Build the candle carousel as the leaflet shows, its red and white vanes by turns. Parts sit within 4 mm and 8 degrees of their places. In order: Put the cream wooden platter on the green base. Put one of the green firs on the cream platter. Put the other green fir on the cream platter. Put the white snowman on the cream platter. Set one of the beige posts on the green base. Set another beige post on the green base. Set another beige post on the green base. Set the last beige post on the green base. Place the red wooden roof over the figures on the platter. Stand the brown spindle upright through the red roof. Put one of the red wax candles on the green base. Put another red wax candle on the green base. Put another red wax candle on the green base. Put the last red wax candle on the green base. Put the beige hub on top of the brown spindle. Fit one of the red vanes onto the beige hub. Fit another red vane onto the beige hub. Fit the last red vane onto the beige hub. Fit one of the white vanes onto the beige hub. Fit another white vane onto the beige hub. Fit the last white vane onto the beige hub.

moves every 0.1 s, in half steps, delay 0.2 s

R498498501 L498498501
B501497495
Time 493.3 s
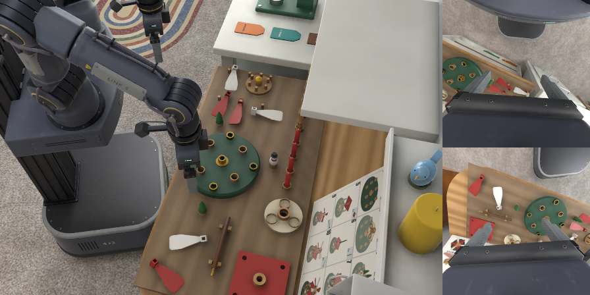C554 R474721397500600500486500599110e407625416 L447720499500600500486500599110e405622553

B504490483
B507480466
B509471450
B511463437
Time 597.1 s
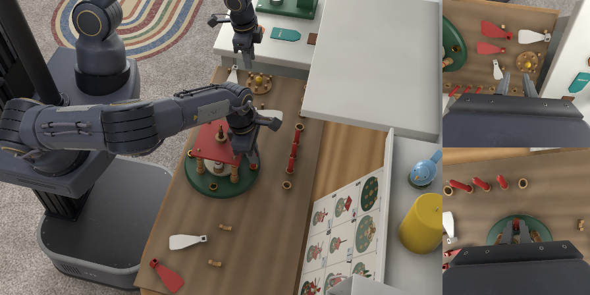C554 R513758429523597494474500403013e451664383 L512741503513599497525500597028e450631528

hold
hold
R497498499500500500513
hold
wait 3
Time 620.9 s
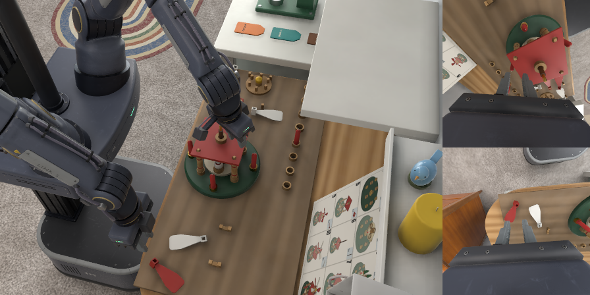C554 R449741361513599497525500597026e388626374 L506732428520597509446504584026e454638480

L592534563504582485500
L589540561506580481500
L587544557507576479500
L580546556507572479500
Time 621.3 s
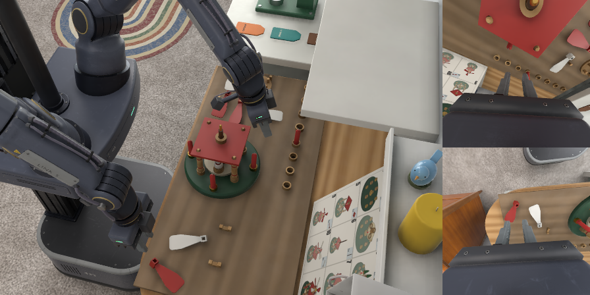C554 R449741361513599497525500597026e388626374 L523738438529596497494505600026e461640490

L569544548508564480500
L556540539509550482500
L538532526504532487500
L520520512501514493500
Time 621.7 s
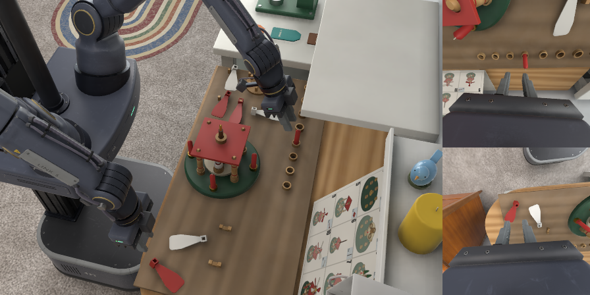C554 R449741361513599497525500597026e387626374 L541749450538591483548496588026e473649504

L505508506501504497500
L499500503
hold
hold
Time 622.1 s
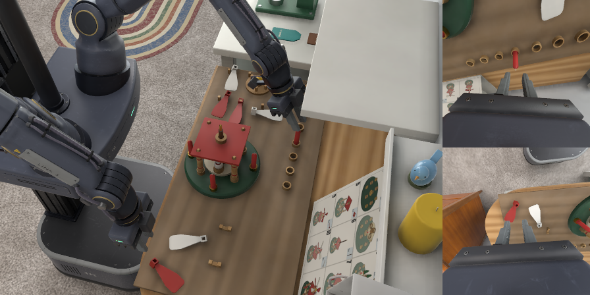C554 R449741361513599497525500597026e387626374 L545752453541589480556493582026e475652506

L500510500501500506500
L501522497502500513500
L502540499505500520500
L500546500505500524500
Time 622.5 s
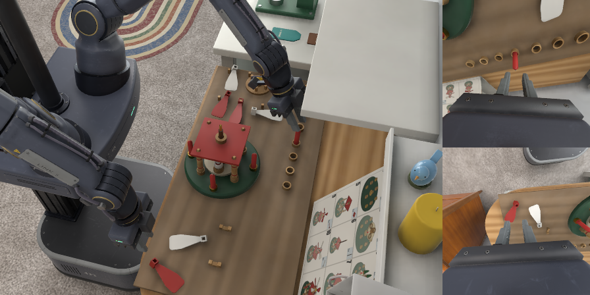C554 R449741361513599497525500597026e387626374 L545755453537591481556494583026e477655506

L498544501505500522500
L498530501504500516500
L498516501503500510500
L498504501
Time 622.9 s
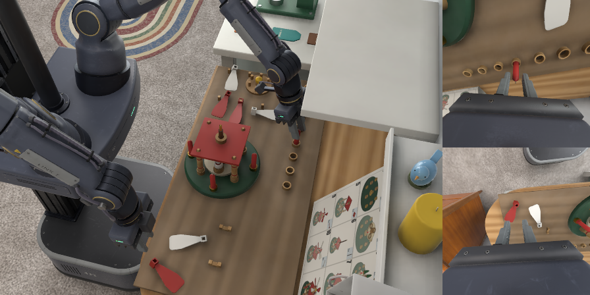C554 R449741361513599497525500597026e387626374 L545763452523596485557500582026e482664505

hold
hold
hold
L498498501499500498482
hold
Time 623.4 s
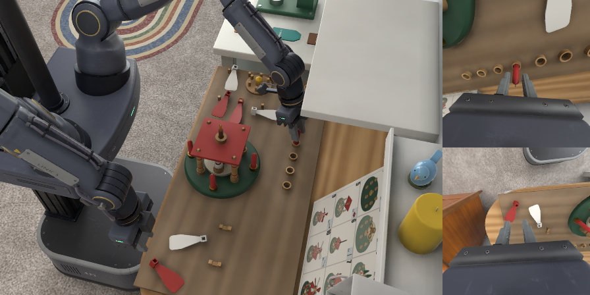C554 R449741361513599497525500597026e387626374 L545764452521597485557500582026e483665505

L498498501500500500500
hold
hold
hold
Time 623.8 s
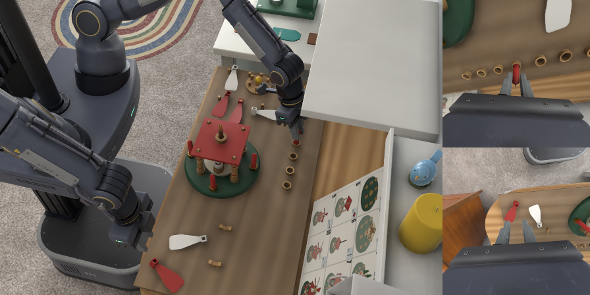C554 R449741361513599497525500597026e387626374 L545764452521597485557500582013e483665505

L498494501
L498476501500500500494
L492458502500504500500
L462450504503530501500
L427456506506558504500e480466550
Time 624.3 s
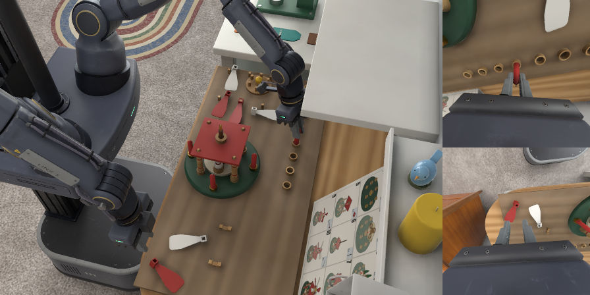C554 R449741361513599497525500597026e387626374 L545760452521597485557500582013e482663506

L396468507506578504500
L382480510504584504500
L373488510502588504500
L370492509499590503500
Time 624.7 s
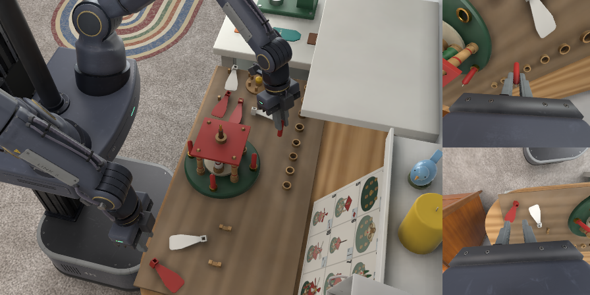C554 R449741361513599497525500597026e387626374 L527753453511598481589499546013e477655517

L379498509495584503500
L394502507494574501500
L420506506494554501500
L448508504496532500500
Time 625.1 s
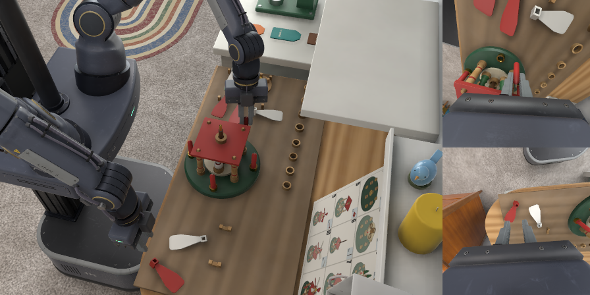C554 R449741361513599497525500597026e387626374 L505752455499597476600500495013e474652525

L475506504498516501500
L489502501
hold
hold
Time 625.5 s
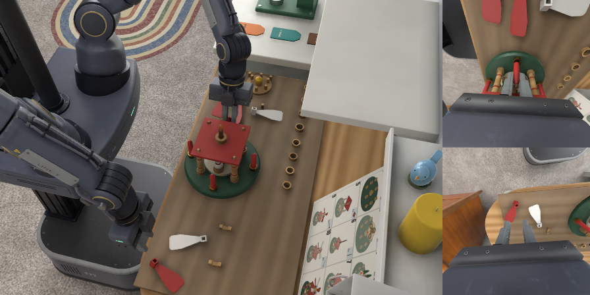C554 R449741361513599497525500597026e387626374 L496753456493597475596500474013e473653529

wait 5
L501504502
L502508504499500498500
L502510504
L501508502
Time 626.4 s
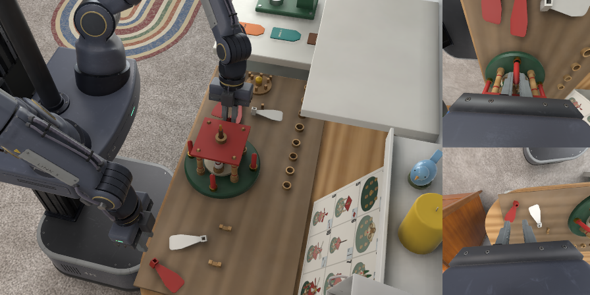C554 R449741361513599497525500597026e387626374 L496754456494597475597500474013e473653529

L500510500
L498512501e508512503
L498514501
L499516503
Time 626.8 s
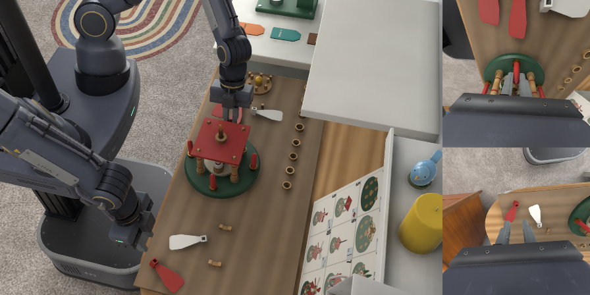C554 R449741361513599497525500597026e387626374 L496756456494597475596499474013e474655529

L499516503
L499516503
L499508503
L499500503
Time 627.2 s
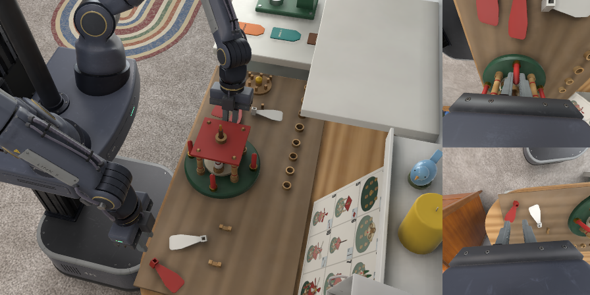C554 R449741361513599497525500597026e387626374 L496759456494596474596499474013e475656529

hold
hold
L499500503502500499513
hold
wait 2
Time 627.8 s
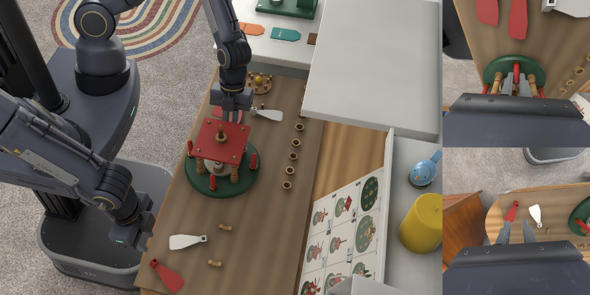C554 R449741361513599497525500597026e387626374 L496759456494597475596499474013e475656529

hold
hold
L497486499
L498466501
L503450510500496500500
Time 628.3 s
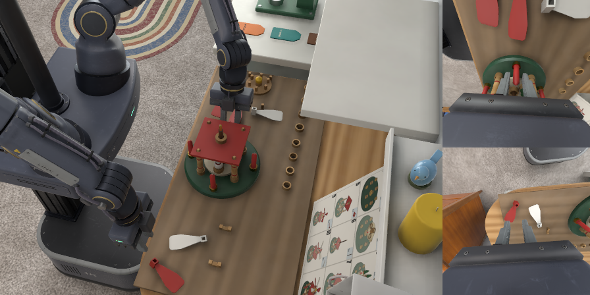C554 R449741361513599497525500597026e387626374 L496759456494597475597499474026e475656529

L509444527503492501500
L523456558510484502500
L537482596514476502500
L548510622517470503500
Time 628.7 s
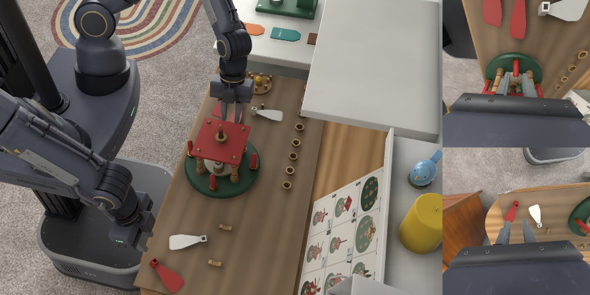C554 R449741361513599497525500597026e387626374 L498749459495597476597500477026e469650533

L550522631517468503500
L550524630518470500500e490506534
L550528630517470498500
L548532622517472498500
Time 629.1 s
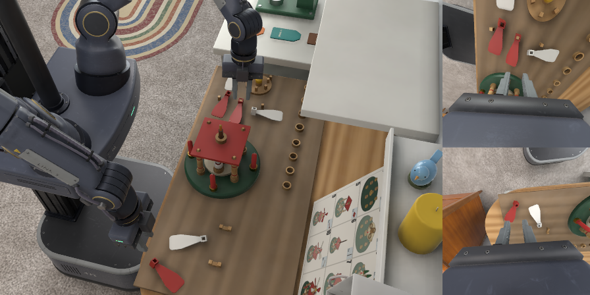C554 R449741361513599497525500597026e387626374 L506750480496599485600503496026e466648538

L544534614515474499500
L532532587513480498500
L521530559508486498500
L510520529
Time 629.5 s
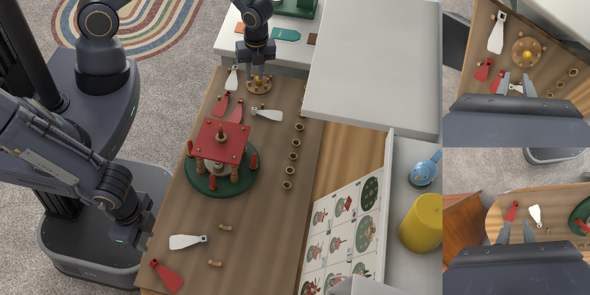C554 R449741361513599497525500597026e388626374 L517757508499600497598502518026e466652544

L504510512
hold
hold
hold
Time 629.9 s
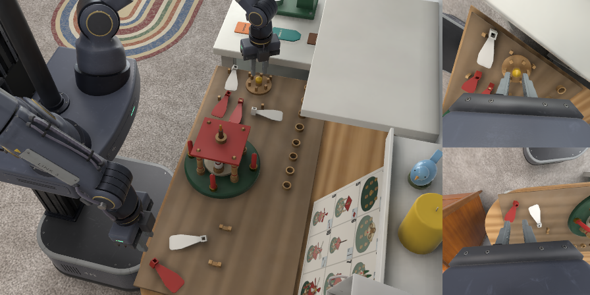C554 R449741361513599497525500597026e388626374 L519761513499600500598501522026e467654545

hold
hold
L499498498
hold
L497498499
L497498499
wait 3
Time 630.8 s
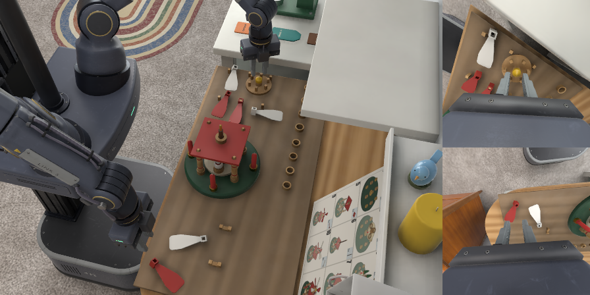C554 R449741361513599497525500597026e388626374 L519761513500600500598500522026e467653545

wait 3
L499500498501500497503
L501504497
L501508497
L500514500
L498526501
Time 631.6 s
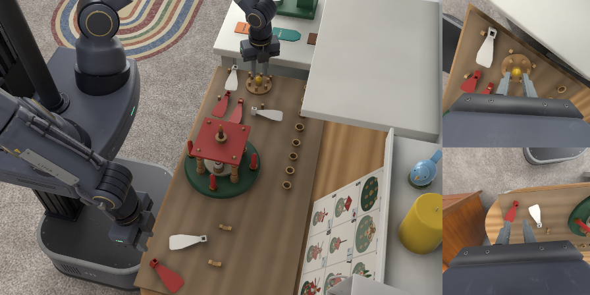C554 R449741361513599497525500597026e388626374 L520762512501600500598499522026e467653544

L498536501
L497536499
L497526499
L498512501
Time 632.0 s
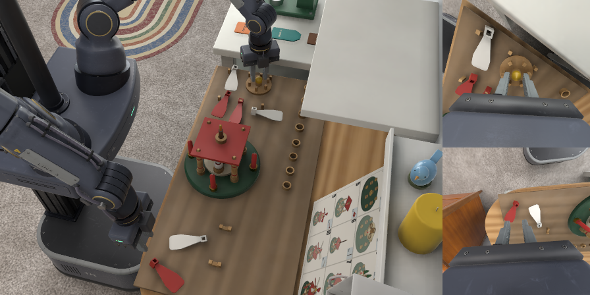C554 R449741361513599497525500597026e388626374 L520769512501600500598499522029e470657544

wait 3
L497500499500500500487
hold
hold
L500498500
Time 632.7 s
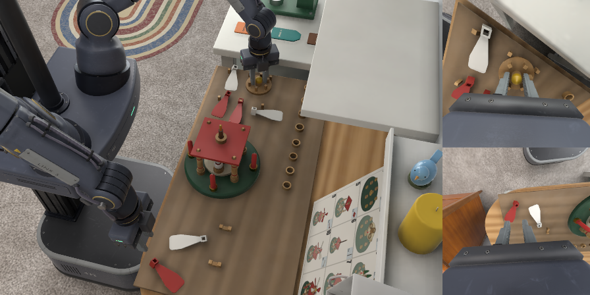C554 R449741361513599497525500597026e388626374 L520771512501600500598499522029e471658544

hold
hold
L497488499
L497468499
